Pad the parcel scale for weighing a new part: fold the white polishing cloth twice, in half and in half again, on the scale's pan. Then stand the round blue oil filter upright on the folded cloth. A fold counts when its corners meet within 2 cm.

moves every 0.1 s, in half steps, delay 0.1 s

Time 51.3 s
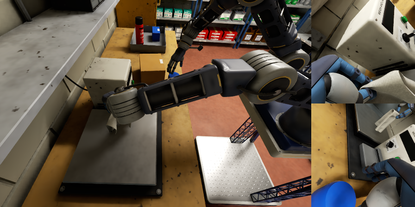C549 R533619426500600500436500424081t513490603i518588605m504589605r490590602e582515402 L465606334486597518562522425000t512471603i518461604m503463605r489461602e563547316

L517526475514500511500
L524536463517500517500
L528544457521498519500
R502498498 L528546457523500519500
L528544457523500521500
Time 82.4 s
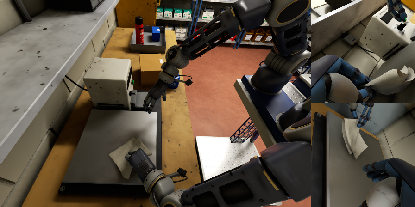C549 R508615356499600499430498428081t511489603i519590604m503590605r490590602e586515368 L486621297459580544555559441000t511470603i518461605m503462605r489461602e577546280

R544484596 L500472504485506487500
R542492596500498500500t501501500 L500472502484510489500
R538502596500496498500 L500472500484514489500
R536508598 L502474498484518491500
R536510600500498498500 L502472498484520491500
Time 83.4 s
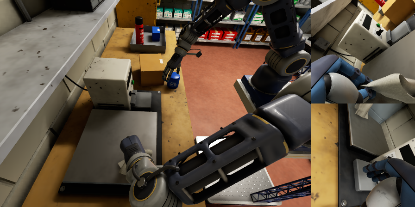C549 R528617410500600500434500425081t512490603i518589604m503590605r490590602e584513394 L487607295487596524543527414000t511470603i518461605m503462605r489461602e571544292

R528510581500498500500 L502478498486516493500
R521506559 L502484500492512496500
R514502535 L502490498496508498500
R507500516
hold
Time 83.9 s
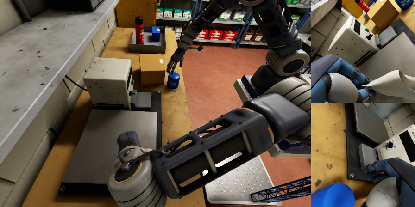C549 R533619426500600500435500424081t512490603i518589604m503590605r490590602e582515402 L487604294494598517533518407000t511470603i518461605m503462605r489461602e569549293

hold
hold
hold
hold
R502498498500498500500
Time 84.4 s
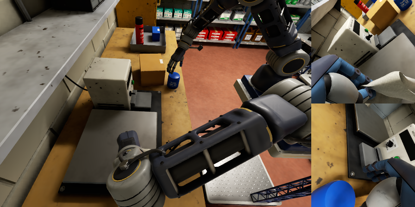C549 R533619426500600500435500424081t512490603i518589604m503590605r490590602e582515402 L487604295494598517533518407000t511470603i518461605m503462605r489461602e569549293

R502500496
hold
hold
hold
hold
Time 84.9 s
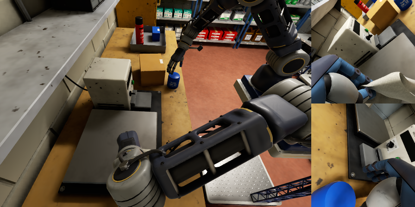C549 R533619426500600500436500423081t512490603i518589604m503590605r490590602e582515402 L487604295494598517533518407000t511470603i518461605m503462605r489461602e569549293

hold
hold
hold
hold
hold
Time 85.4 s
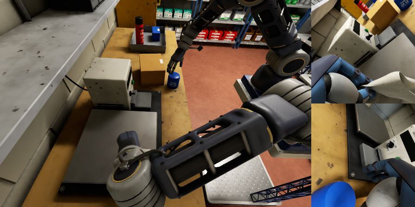C549 R533619426500600500436500423081t512490603i518589604m503590605r490590602e582515402 L487604295494598517533518407000t511470603i518461605m503462605r489461602e569549293

hold
hold
hold
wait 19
L502504506496500500500
L499512514494502498500
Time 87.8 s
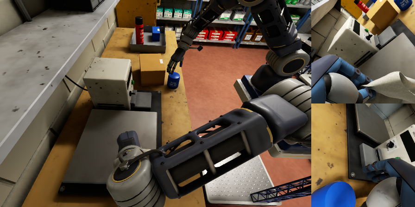C549 R533619426500600500436500423081t512490603i518589604m503590605r490590602e582515402 L487604295494599516533517407000t511470603i518461605m503462605r489461602e569548294

L499524528492504498500
L496534538488504495500
L494538544486506495500
L494542548484506497500
L494542550482506497500
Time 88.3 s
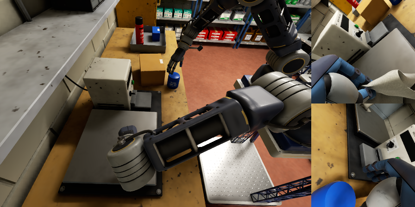C549 R533619426500600500436500423081t512490603i518589604m503590605r490590602e582515402 L485614305498600505530506405000t511470603i518461605m503462605r489461602e565550302

L494540550480506497500
L494540550478504497500
L494540552476504497500
L494536550474506497500
L494532548472506497500
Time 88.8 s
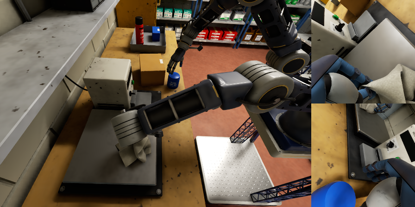C549 R533619426500600500436500423081t512490603i518589604m503590605r490590602e582515402 L483625318501599484524484404000t511470603i518461605m503462605r489461602e562552317

L496528546470506497500
L496524542468506497500
L496520540466506497500
L496518536468506497500e497538562
L499512528478504499500e496532548
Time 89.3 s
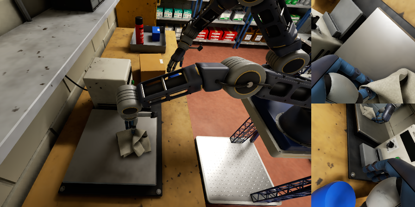C549 R533619426500600500436500423081t512490603i518589604m503590605r490590602e582515402 L481632328503589455518455412000t511470603i518461605m503462605r489461602e560560333

L501508518486504499500e497524528
L502502506492502500500
L502498502
hold
hold
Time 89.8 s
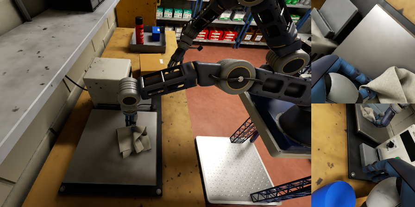C549 R533619426500600500436500423081t512490603i518589604m503590605r490590602e582515402 L480633331502586449517449415000t511469603i518461605m503462605r489461602e560562338

hold
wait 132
Rt500515502i499486502m501490500r500490500 L504490492504498500500
Rt500517502i499483502m501488500r500488500 L505478484510498500500
Rt500516501i500485501m500488500r500488500 L507464474518496501500
Rt500511500i500490500m500488500r500488500 L510452464524494503500
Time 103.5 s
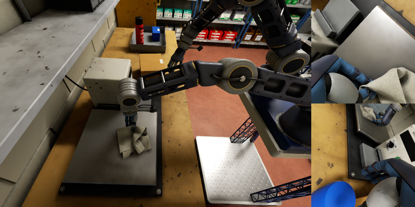C549 R533619426500600500436500423063t512503605i517576606m504581605r490580602e582515402 L481630329503589454518454413000t511469603i518460605m503462605r489461602e560558334

Rt500504500i500492500m500488500r500488500 L512444458526492503500
Rt500506500i500496500m500489500r500494500 L512442456528492503500
Ri500496500m500495500r500495500 L510444458528490503500
Rm500499500r500497500 L508446460526484505500
Rt501516497i500489498m500496499 L504450462522478505500
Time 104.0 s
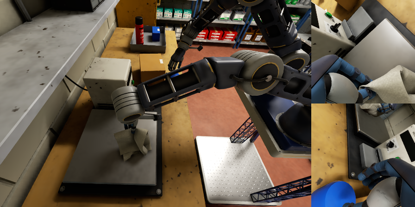C549 R533619426500600500436500423042t512512605i518567606m503567605r490568602e582515402 L483616318503597478527478406000t511469603i518460605m503462605r489461602e563546321

Rt501505499i500496499m500497499 L502454464520474505500
Rt500498500i500501500m500499500 L499456466518470505500
L499458468518468505500
L501464474516468505500
R502496498 L501474478512468507500
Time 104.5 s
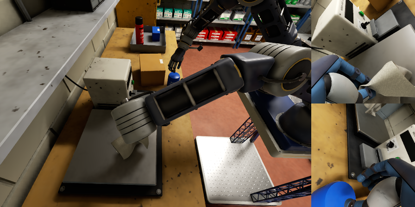C549 R533619426500600500436500423038t513514604i518565605m503565605r490566602e582515402 L482605309501600497552496415000t511469603i518460605m503462605r489461602e567537314

R501488488i500501500 L503484486510466508500
R497478474498498502500 L504494490506466508500
R492462452494494506500 L506498494504466508500
R489450433490492508500 L506500496504466508500
R487444421488492507500 L506500496504466508500
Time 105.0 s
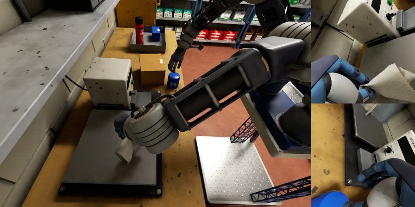C549 R532613418497600497438496422040t512513604i518566605m503566605r490566602e587510398 L483602306494600503577507436000t511469603i518460605m503462605r489461602e573526317

R484448415488492509500 L504502494504464508500e518472505
R478464411488490509500 L504502494504464508500
R472482409488490507500 L506500494504466508500
R466498408488490507500 L506500496504466508500
R464510406488490507500 L506500496506466508500
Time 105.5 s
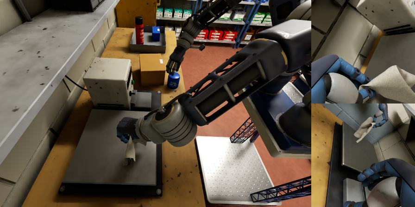C549 R525604393490598485446482418040t512513604i518566605m503566605r490566602e590507391 L483603305485599503593515465000t511469603i518461605m503462605r489461602e578519319

R464514404488492507500e473526469 L508504496506468508500
R464514404488492507500 L514510497504472510500
R468514414488490507500 L524520499503482514500
R469512425490492506500 L532526499503490516500
R469510423490492506500 L536532496503494520500
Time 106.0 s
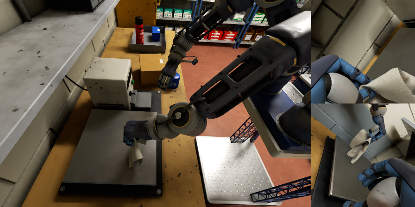C549 R514608368486595473455469416040t512513604i518566605m503566605r490566602e583514384 L487607304474597503596526489000t511469603i518461605m503462605r489461602e581516320

R468512414488492507500 L544540496503496526500
R466516410488490507500 L550546494503498530500
R464518412488490507500 L552544492503500530500
R464518418488490505500 L552540492503500528500e470538501
R465520422488490505500 L554534494503500526500
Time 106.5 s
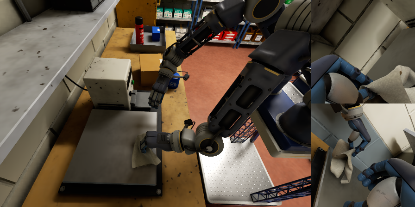C549 R504612344484591461464458417040t512513604i518566605m503566605r490566602e575526378 L499618303451587505587549492000t511469603i518461605m503462605r489461602e575523324

R465522424488488505500 L554530496501500526500
R465522424488488505500 L554528494501500524500
R465520426488490505500 L552526496503500524500
R467520430488490503500 L548524496503500524500
R473518441490492504500 L542522498503500520500
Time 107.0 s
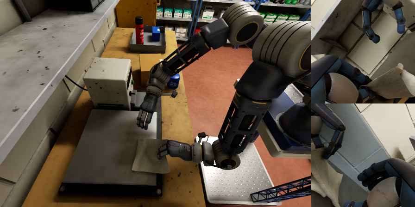C549 R494618322485585449476447419040t512513604i518566605m503566605r490566602e566544373 L512626301432573506573568493000t511469603i518461604m503462605r489461602e568535318

R482512459492494504500 L530514497501500514500
R491504476 L520506501502500508500
R496500492
hold
hold
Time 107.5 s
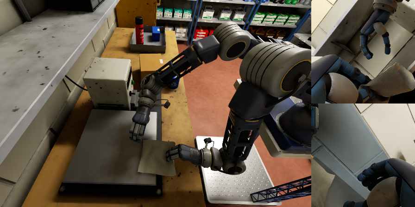C549 R490621314486582445480443420040t512513604i518566605m503566605r490566602e564551371 L518629301426567507566575494000t511469603i518461604m503462605r489461602e566540316

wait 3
L500500502
R504496502
L502498502
hold
hold
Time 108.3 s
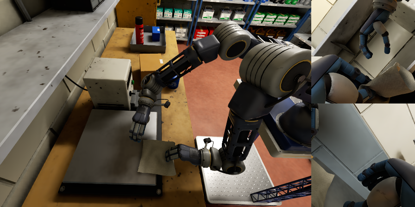C549 R490621314486582445479443420040t512513604i518566605m503566605r490566602e565551371 L518629301426567507567574494000t511469603i518461604m503462605r489461602e566540316

R504502492500498500500
R507508480500496500500
R510514462498496500500
R512518450498494500500
R514522445500494502500
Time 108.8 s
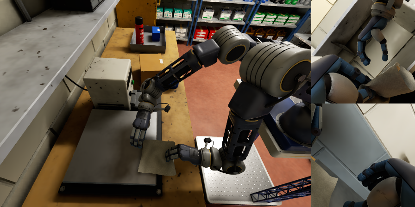C549 R492624307488582444482443420040t512513604i518566605m503566605r490566602e564555368 L518629301426567507567574494000t511469603i518461604m503462605r489461602e566540316

R516524445500494502500
R514524455500494500500
R509520468
R505516484
R504514494
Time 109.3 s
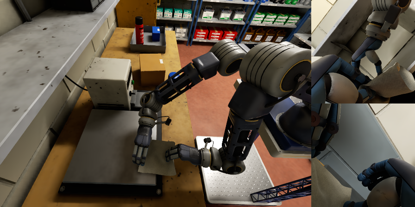C549 R494631296490582444486443419040t512513604i518566605m503566605r490566602e564563363 L518629301426567507567574494000t511469603i518461604m503462605r489461602e566540316

R502508498
R502504500
R502504502500498500500
hold
Rt500497500
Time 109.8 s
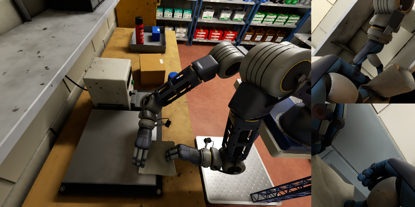C549 R494632296491582443486443419037t513516604i518566605m503566605r490566602e564564363 L518629301426567507567574494000t511469603i518461604m503462605r489461602e566540316

hold
Rt500495501
hold
R504502500t500494501
R508502500 L502494500498500496500
R512502501t500494500 L506490500499500488500
R520504501t500493500 L510482500499498478500
R526504501 L512476501497498472500
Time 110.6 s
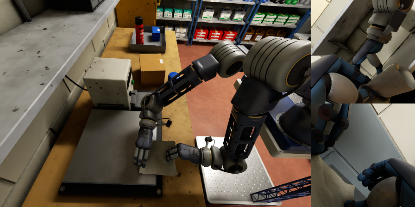C549 R496632296490582443486443419038t512515604i518566605m503566605r490566602e565562362 L519628301432573506573568494000t511469603i518461604m503462605r489461602e569534318

R530502501 L512474499497498468500e539432530
R530504501t501493500 L512476499497496468500
R524504501t502492500 L510480500497496476500
R516504501 L508486498499498484500
R510502500t502492501
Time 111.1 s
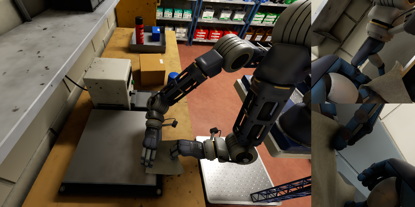C549 R501632296490582443486442419039t512514604i518566605m503566605r490566602e566556362 L522623301452588503588548495000t511469603i518461604m503462606r489461602e578520323

Rt502492501 L502496500500500498500
hold
hold
Rt502493500
hold
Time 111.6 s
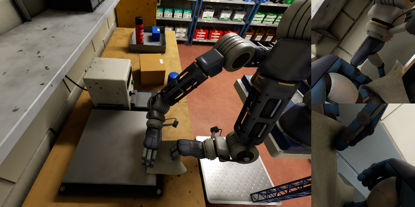C549 R502631296490582443486443419040t512513604i518566605m503566605r490566602e566556362 L522623301453588503588547495000t511469603i518461604m503462606r489461602e578519323

hold
hold
Rt502493501
hold
hold
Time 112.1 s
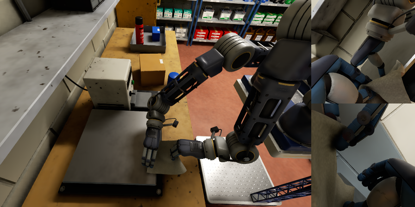C549 R502631296490582443486443419040t513513605i518566605m503566605r490566602e566556362 L522623301453588503588547495000t511469603i518461604m503462606r489461602e578519323

hold
Rt502493500
hold
hold
hold
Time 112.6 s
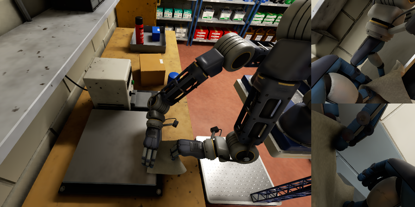C549 R502631296490582443486443419040t513513605i518566605m503566605r490566602e566556362 L522623301453588503588547495000t511469603i518461604m503462606r489461602e578519323

hold
hold
Rt501493500
hold
hold
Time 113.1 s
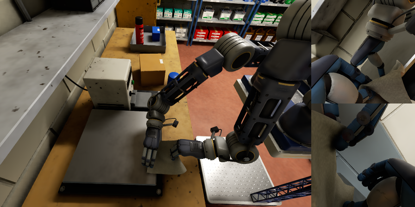C549 R502631296490582443486443419040t513513605i518566605m503566605r490566602e566556362 L522623301453588503588547495000t511469603i518461604m503462606r489461602e578519323

hold
hold
hold
hold
hold
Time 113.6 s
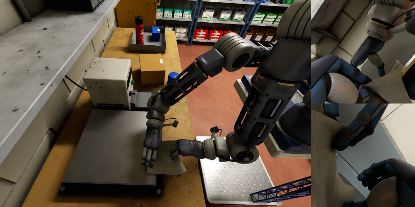C549 R502631296490582443486443419040t513513605i518566605m503566605r490566602e566556362 L522623301453588503588547495000t511469603i518461604m503462606r489461602e578519323

hold
hold
hold
Li496524485
hold
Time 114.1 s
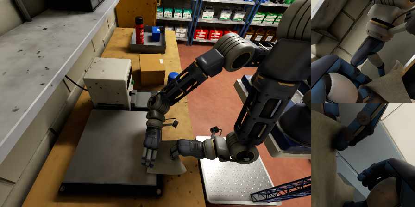C549 R502631296490582443486443419040t513513605i518566605m503566605r490566602e566556362 L522623301453588503588547495000t511469603i518461605m503462606r489461602e578519323

hold
R500506502500502500500 L498498502
R494506504t500494500 L494500502500500498500
R484506503500504500500 L486502501500502496500
R476506505500506500500 L480502501498504494500
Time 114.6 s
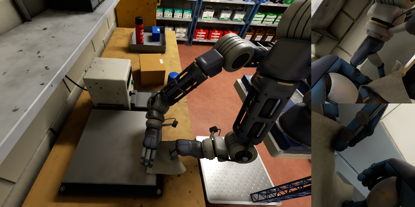C549 R500632296489582444485443420040t515513604i518566605m503566605r490566602e566557362 L520623301454589503589546494000t511469603i518461605m503462606r489461602e578519323

R472504507500506500500 L476502501498504492500
R470504507500506500500t497493500 L474502501500502492500
R470504507500508500500t497493500 L472504501500502494500
R468504509500508500500 L472504503498504494500
R468506511500508502500t497493500 L474506503498504492500
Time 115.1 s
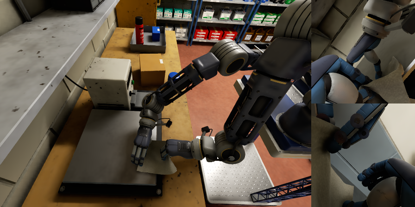C549 R491631297486582444480443421040t514513604i518566605m503566605r490566602e564563363 L512625301461592504591539491000t511469603i518461605m503462606r489461602e577521323

R469506511500510502500 L474508503498506490500
R469504513500512500500t497493500 L474510501498506490500
R469504515500514500500 L476510501499508488500
R469504515500514500500 L476512505499508488500
R471504513500514500500 L476512505499508488500
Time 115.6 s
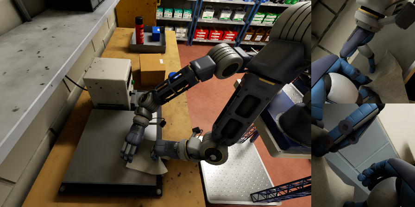C549 R482631300480582446471443423041t512513604i518566605m503566605r490566602e563567364 L505628302471596505594529484000t511469603i518461605m503462606r489461602e575523322

R471506513500514502500 L478512503498508490500
R473506513500512502500 L478512503498508490500e488518497
R479504511500510500500 L484510503498506492500
R488506509 L490504502498504496500
R496506506 L496500500498502498500
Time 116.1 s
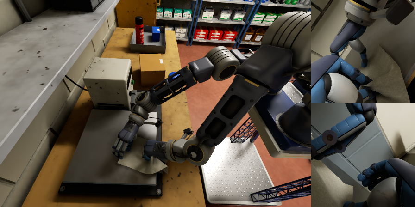C549 R475631302475582448464442426041t512512604i518566605m503566605r490566602e563570365 L499632302479598505595521478000t511469603i518461605m503461606r489461602e573527320

R500506504500502500500
Rt498494501
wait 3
L504498500
hold
hold
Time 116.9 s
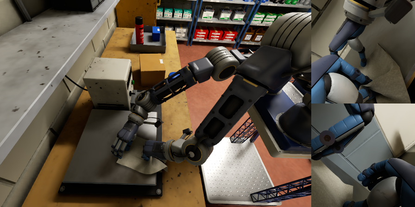C549 R475631303475582448464442427040t513513605i518566605m503566605r490566602e563570365 L499632302480598505595521478000t511469603i518461605m503461606r489461602e573527320

hold
Rt498494499 Lt507466480
Lt505474487i498514492m501505495r500495501
Lt503495499i500493501m500488501r499485502
Lt502512502i500481501m500483500r499481501
Lt502515502i500479500m501481499r500481500
Lt501518502i499482499m501485499r501490499
Lt500508501i500492500m500493500r501495499
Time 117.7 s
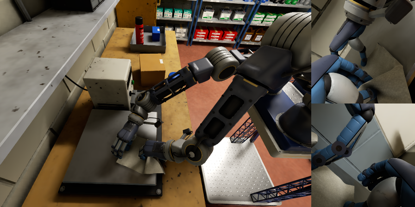C549 R475632303475582448464442427040t512513604i518566605m503566605r490566602e563570365 L499632302480598504595521478022t513478604i518443605m503444605r489442603e573527320

Lt500502500i500499500
hold
R500504504500502500500t499493501 L502494500
R496504506500504500500t499494501 L500488500500502498500
R492504506500506500500 L498478500
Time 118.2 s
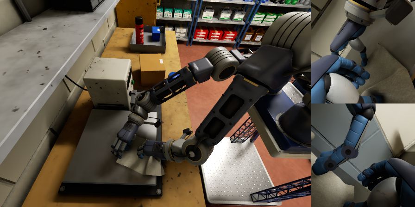C549 R474631303474582449463442427040t512513604i518566605m503566605r490566602e563570365 L499631302480598505595520477030t513482604i518439605m503439606r489439602e573526320

R488506507500510500500 L496470500500504496500t500506500i500494500m500494500r500494500
R484506509500514500500 L494466502498504496500t500507500i500493500m500492500r500492500
R479506513500514500500 L494466502498504496500
R479504513500514502500 L494464504498506494500r500497500
R477504515500516502500t499493500 L494464502498506494500
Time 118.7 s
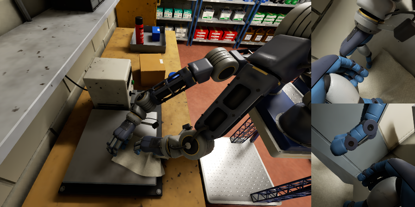C549 R469632305468582452455442432040t513514605i518566605m503566605r490566602e563571366 L497622303485599504595516473044t513489604i518433605m503432606r489432602e577521319

R477504515500518500500 L494466502498504494500i500499500
R481506515500516500500 L494470504498504494500
R485506511502512500500 L496478504498504494500
R490506508502508500500 L498484502
hold
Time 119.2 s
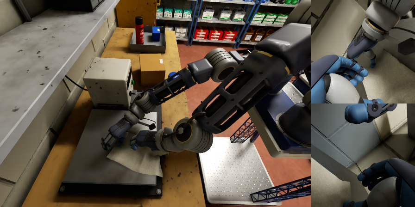C549 R464632308463582456447443438040t513513604i518566605m503566605r490566602e562572366 L496616303490599503595510470045t513489604i518432605m503431606r489432602e578519320

hold
hold
R498504506500502500500t498493500 Lt500507500i500493500m500494500r500493500
R494504510500506500500 Lt500513500i500487500m500488499r500487500
R487506513500510500500 Lm500489500
R483506515500514500500
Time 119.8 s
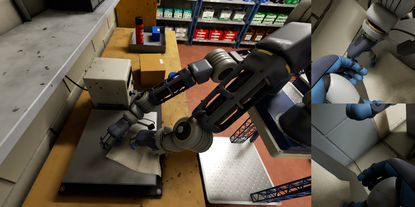C549 R462631308462582458445443440040t513513604i518566605m503566605r490566602e562572366 L496616303490599503595510470061t513497605i518423605m503424605r489423602e578519320

R477506517500516502500t498494500 Li500498500
R475506519500516502500
R475506521500518500500
R475504521500518500500
R477504519500516500500
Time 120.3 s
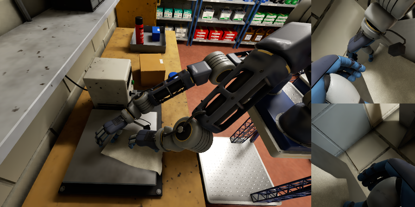C549 R455631313455582464436442449040t513513604i518566605m503566605r490566602e562576366 L496616303490599503595510470070t513502604i518419605m503420606r489419602e578519320

R479506517500516500500
R485506513500512502500t499495500 L502496500
R492504508500508502500
R498498508
R504490506t499488500i500506500m500506500r500506500
